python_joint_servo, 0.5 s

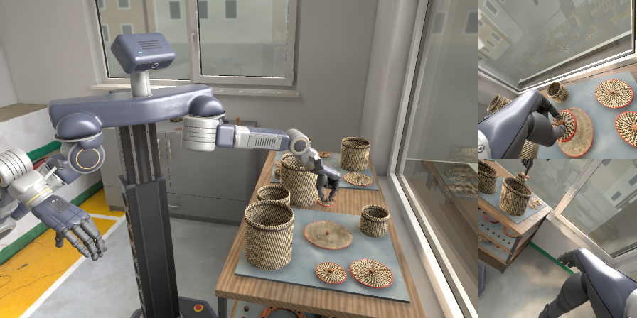R joints 82 64 -50 119 94 -99 -15, 360 -279 262, 2 3 -100, 71 70 3, 96, tips 15 -12 123, 21 106 124, 4 106 125, -13 107 122, -28 104 102. L joints -27 105 98 102 -104 -41 1, 447 458 212, 1 3 -100, -28 -96 -3, 2, tips 15 -34 124, 16 -57 125, 7 -45 63, -10 -42 56, -22 -42 51. Torso joints 633. Base. Camera 1103 -286 752, -79 48 -39, 53 85 -1
right.servo_j([1.436, 1.110, -0.878, 2.074, 1.649, -1.722, -0.265])
right.gripper.move(0.096)
right.move_thumb(0.015, -0.012, 0.123)
right.move_index(0.021, 0.106, 0.124)
right.move_middle(0.004, 0.106, 0.125)
right.move_ring(-0.013, 0.107, 0.122)
right.move_little(-0.028, 0.104, 0.102)
left.servo_j([-0.474, 1.835, 1.705, 1.784, -1.816, -0.708, 0.018])
left.gripper.move(0.002)
left.move_thumb(0.015, -0.034, 0.124)
left.move_index(0.016, -0.057, 0.125)
left.move_middle(0.007, -0.045, 0.063)
left.move_ring(-0.010, -0.042, 0.056)
left.move_little(-0.022, -0.042, 0.051)
torso.move(0.633)
base.move(0.000, 0.000, 0.000)

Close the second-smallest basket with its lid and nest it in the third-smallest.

right.servo_j([1.434, 1.112, -0.877, 2.073, 1.648, -1.721, -0.264])
left.servo_j([-0.664, 1.821, 1.467, 1.941, -1.852, -0.897, 0.014])
left.gripper.move(0.000)
left.move_thumb(0.016, -0.048, 0.120)
left.move_index(0.018, -0.042, 0.120)
left.move_ring(-0.011, -0.041, 0.057)
